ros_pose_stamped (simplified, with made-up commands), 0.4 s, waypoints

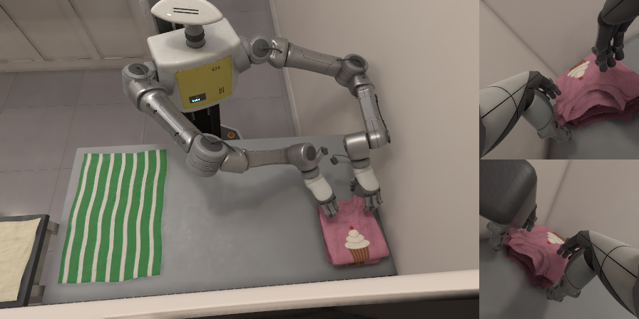R 695 252 887, 26 19 -95, 97 -1 26, 79, tips 11 4 134, 25 99 136, 7 98 136, -11 99 131. L 737 384 885, 27 6 -96, -96 5 -26, 78, tips 11 -3 134, 25 -98 135, 6 -98 135, -12 -99 131. Base. Camera 822 -193 1844, -40 21 -89, 41 91 3
right_pose: {position: {x: 0.6950, y: 0.2523, z: 0.8870}, orientation: {x: 0.692, y: 0.703, z: 0.161, w: 0.025}}
right_gripper: {position: 0.0788}
right_thumb: {thumb_x: 0.0108, thumb_y: 0.0036, thumb_z: 0.1343}
right_index: {index_x: 0.0249, index_y: 0.0986, index_z: 0.1355}
right_middle: {middle_x: 0.0067, middle_y: 0.0984, middle_z: 0.1356}
right_ring: {ring_x: -0.0112, ring_y: 0.0993, ring_z: 0.1314}
left_pose: {position: {x: 0.7367, y: 0.3838, z: 0.8846}, orientation: {x: -0.687, y: 0.713, z: -0.072, w: 0.117}}
left_gripper: {position: 0.0785}
left_thumb: {thumb_x: 0.0109, thumb_y: -0.0035, thumb_z: 0.1341}
left_index: {index_x: 0.0246, index_y: -0.0981, index_z: 0.1354}
left_middle: {middle_x: 0.0063, middle_y: -0.0982, middle_z: 0.1353}
left_ring: {ring_x: -0.0117, ring_y: -0.0990, ring_z: 0.1312}
base: {forward: 0.0000, left: 0.0000, turn_left: 0.000}

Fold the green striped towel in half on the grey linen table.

right_pose: {position: {x: 0.6636, y: 0.2248, z: 0.9878}, orientation: {x: 0.726, y: 0.678, z: 0.117, w: -0.012}}
right_gripper: {position: 0.0783}
right_thumb: {thumb_x: 0.0107, thumb_y: 0.0037, thumb_z: 0.1343}
right_index: {index_x: 0.0248, index_y: 0.0988, index_z: 0.1355}
right_middle: {middle_x: 0.0067, middle_y: 0.0979, middle_z: 0.1356}
right_ring: {ring_x: -0.0112, ring_y: 0.0994, ring_z: 0.1314}
left_pose: {position: {x: 0.7089, y: 0.3739, z: 0.9886}, orientation: {x: -0.676, y: 0.733, z: -0.051, w: 0.046}}
left_gripper: {position: 0.0784}
left_thumb: {thumb_x: 0.0107, thumb_y: -0.0040, thumb_z: 0.1340}
left_index: {index_x: 0.0246, index_y: -0.0983, index_z: 0.1353}
left_middle: {middle_x: 0.0063, middle_y: -0.0984, middle_z: 0.1354}
left_ring: {ring_x: -0.0116, ring_y: -0.0986, ring_z: 0.1311}
